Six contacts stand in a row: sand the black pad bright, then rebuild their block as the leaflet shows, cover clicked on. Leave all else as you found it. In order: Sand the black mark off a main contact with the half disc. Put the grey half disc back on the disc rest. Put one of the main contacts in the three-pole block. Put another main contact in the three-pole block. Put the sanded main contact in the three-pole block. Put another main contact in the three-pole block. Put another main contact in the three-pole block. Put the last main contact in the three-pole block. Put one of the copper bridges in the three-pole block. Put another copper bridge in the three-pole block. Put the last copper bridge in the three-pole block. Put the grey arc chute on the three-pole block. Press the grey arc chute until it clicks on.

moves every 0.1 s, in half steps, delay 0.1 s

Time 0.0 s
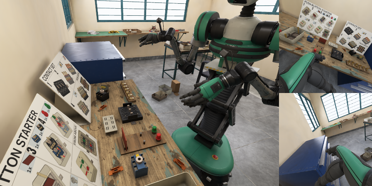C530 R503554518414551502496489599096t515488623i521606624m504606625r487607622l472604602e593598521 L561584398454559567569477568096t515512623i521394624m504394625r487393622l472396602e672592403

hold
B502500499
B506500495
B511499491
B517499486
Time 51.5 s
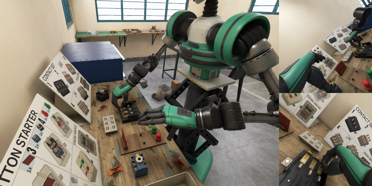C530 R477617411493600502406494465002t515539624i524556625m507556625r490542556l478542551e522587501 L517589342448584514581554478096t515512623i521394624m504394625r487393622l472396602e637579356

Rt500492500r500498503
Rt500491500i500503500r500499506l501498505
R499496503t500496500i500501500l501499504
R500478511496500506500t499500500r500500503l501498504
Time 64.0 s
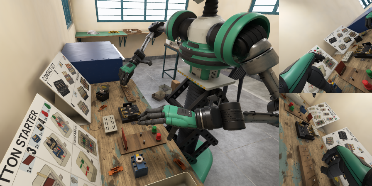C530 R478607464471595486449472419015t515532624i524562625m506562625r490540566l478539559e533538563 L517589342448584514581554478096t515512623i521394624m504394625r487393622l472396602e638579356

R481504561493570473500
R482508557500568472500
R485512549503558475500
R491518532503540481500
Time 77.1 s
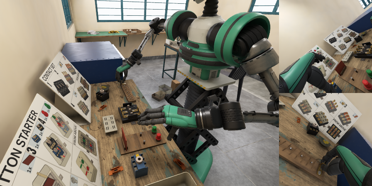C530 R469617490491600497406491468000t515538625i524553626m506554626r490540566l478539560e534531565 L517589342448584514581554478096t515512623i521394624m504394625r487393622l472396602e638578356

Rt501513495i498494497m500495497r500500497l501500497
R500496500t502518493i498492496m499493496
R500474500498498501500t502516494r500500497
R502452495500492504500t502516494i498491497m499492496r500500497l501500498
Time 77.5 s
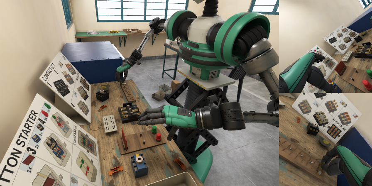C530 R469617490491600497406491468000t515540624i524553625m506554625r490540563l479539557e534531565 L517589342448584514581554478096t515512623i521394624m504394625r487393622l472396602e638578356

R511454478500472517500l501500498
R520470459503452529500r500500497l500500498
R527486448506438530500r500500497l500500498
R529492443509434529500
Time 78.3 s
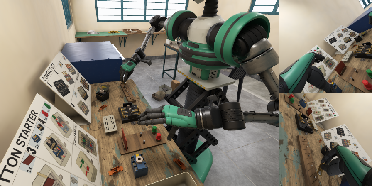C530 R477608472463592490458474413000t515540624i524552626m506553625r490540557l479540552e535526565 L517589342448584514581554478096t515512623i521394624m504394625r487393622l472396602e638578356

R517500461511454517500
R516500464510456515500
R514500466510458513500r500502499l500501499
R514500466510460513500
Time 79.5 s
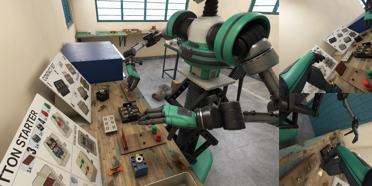C530 R488607443466590471568502427000t515540624i524552626m506553625r490543556l478542551e522555551 L517589342448584514581554478096t515512623i521394624m504394625r487393622l472396602e638578356

R516494444532432494500
R516496444533432491500
R516496444532434489500e435498360
R516498444532434487500e447484357
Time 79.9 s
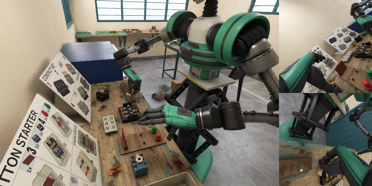C530 R493607431484597480595509469000t515540624i524552626m506553625r490543556l478542551e507562526 L517589342448584514581554478096t515512623i521394624m504394625r487393622l472396602e638579356

R516500444531434485500
R517504446527438481500e480476353
R516510453523444478500e489462364
R507524469517462483500t503516494i497491496e498466404
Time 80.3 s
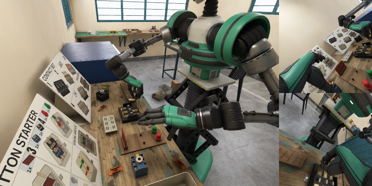C530 R497607420502600497599498517000t515540624i524552626m506553625r490543556l478542551e498558495 L517589342448584514581554478096t515512623i521394624m504394625r487393622l472396602e638578356

R501534487508482493500e501482448
R499526498501494497500e501492482
hold
hold
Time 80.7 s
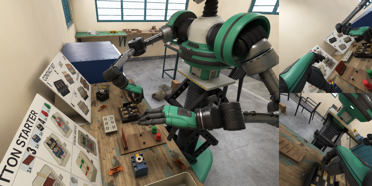C530 R498613418509600503595491530000t515540624i523552626m506553625r490543556l478542551e498553481 L517589342448584514581554478096t515512623i521394624m504394625r487393622l472396602e638579356

hold
R500500500
hold
hold
R499502503497502499500
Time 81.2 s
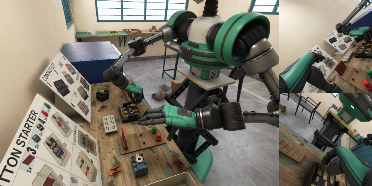C530 R498613418509600503595491530000t515540624i523552626m506553625r490543556l478542551e498553481 L517589342448584514581554478096t515512623i521394624m504394625r487393622l472396602e638578356

R500504504495502498500
hold
hold
R500500500
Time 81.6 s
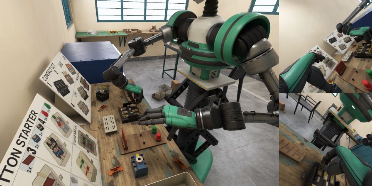C530 R498613418510600500595491529000t515540624i523552626m506553625r490543556l478542551e498554483 L517589342448584514581554478096t515512623i521394624m504394625r487393622l472396602e638578356

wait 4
R503502501501498502500
R504504500502498506500
R504506499
R500508500
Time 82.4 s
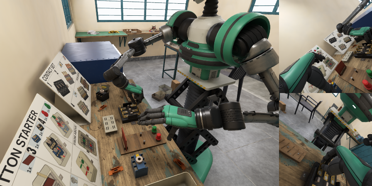C530 R498614418508600501595492530000t515540624i523552626m506553625r490543556l478542551e498554483 L517589342448584514581554478096t515512623i521394624m504394625r487393622l472396602e638578356

R500510500
R500510500
R500506500t502516494m500494497
hold
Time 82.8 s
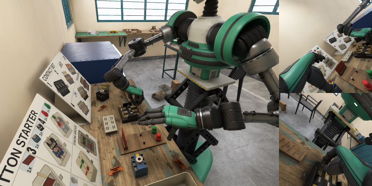C530 R498616418507600501595493530000t515540624i523552626m506553625r490543556l478542551e499555482 L517589342448584514581554478096t515512623i521394624m504394625r487393622l472396602e638578356

hold
Rt502512496i499493497m500495498
R500498500t501504499i500498499m500498499
R500496500t500499500i500501500m500501500
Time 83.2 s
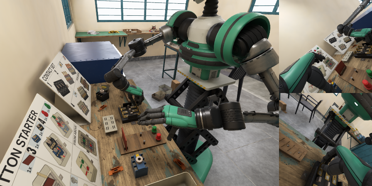C530 R498616418507600501595493530000t515540624i523552625m506553625r490543556l478542551e499555482 L517589342448584514581554478096t515512623i521394624m504394625r487393622l472396602e638578356

Rt500499500i499501500
Rt500498500i499502500m500502500
R501498502t500498500i500502500m500502500
Rt500495500i500507500m500506500r500499501l500499501
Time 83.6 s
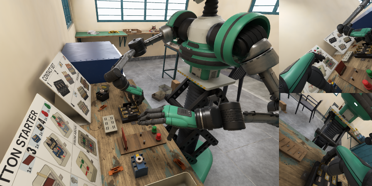C530 R498616418507600501595493530002t515537624i523554626m506555625r490543556l478542551e499555482 L517589342448584514581554478096t515512623i521394624m504394625r487393622l472396602e638578356

Rt500495500i501507500m500506500r500497503l500500503
Rr500498506l500499504
Rr500499504l501497504
Rr500500503l501498505
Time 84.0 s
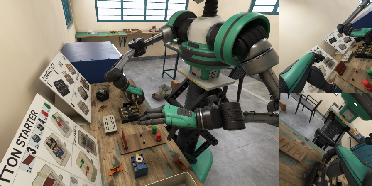C530 R498616418507600501595493530014t515533624i523561626m506561625r490540559l478541553e499555483 L517589342448584514581554478096t515512623i521394624m504394625r487393622l472396602e638578356

Rr500500502l500500503 Li501500500r500511501l500502501
Rr500500502l500501503 Li502500500m501500500r500542494l502524507
Rr500500502l500500502 Lm502500500r502564467l506554496
Rr500500502 Li502500500r503552448l507562468
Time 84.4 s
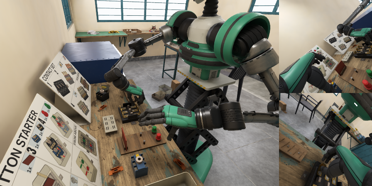C530 R498616418507600501595493530015t515532624i524562626m506561625r490540563l478540558e499555483 L517589342448584514581554478096t515512623i522395624m504394625r487408622l472402605e638578356

Rr500500502 Lr502525453l504539454
Rr500500502l501500500 Lr501504475
Ll500499483
Li500502501r500499497l501500495
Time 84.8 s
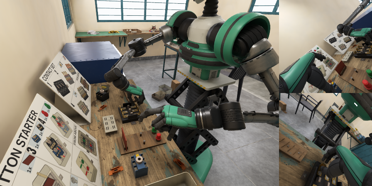C530 R498616418507600501595493530015t515532624i524562626m506561625r490540565l478539559e499555483 L517589342448584514581554478096t515512623i524395624m506394625r490460569l478461566e638578356

R498484501500502500500 L488504496494502496500t500494501i500509501m500506500l501500497
R497460503498508501500 L468512489487508488500t500489501i500514501m500512500
R487450516495528498500 L449518486477518475500t500488501i500512500m500512500
R476458531493550494500 L438518484468528463500t500487500i500510499m500512500
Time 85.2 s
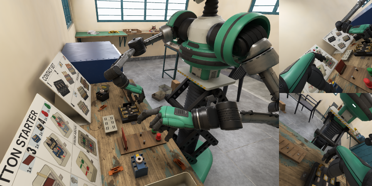C530 R498612418507600501596493528015t515532624i524562626m506561625r490540566l479540559e498554484 L515590341451586512582550473090t515507624i524404626m506399625r490460566l479461560e635577352

R469470541492560490500e494500597 L436516480465532460500t500487500i500511500m500512500
R469480541490558491500e501502594 L443512476467534466500t500487500i500512500m500512500e388456435
R472486537490556491500e508504589 L448512471471536471500t500487500i500513500m500512500e377498478
R472488537489558489500 L436520470480546476500t500489500i500512500m500512500e353526509
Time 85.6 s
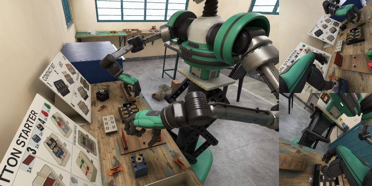C530 R492605425510599491599489490015t515532624i524562626m506561625r490540566l479540559e496553503 L503595336477597498582519446059t515491624i524418625m506415625r490460566l479461560e614565332

R467488541487562488500 L422528467487556479500t500490500i500511500m500512500e332512522
R468490543487560490500 L426538476497554482500t500491500i500505500m500510500
R469488541488554492500 L442546484504542483500t500496500i500504500m501505500
R474488538489550494500 L457554489507534484500t500497500m501503500
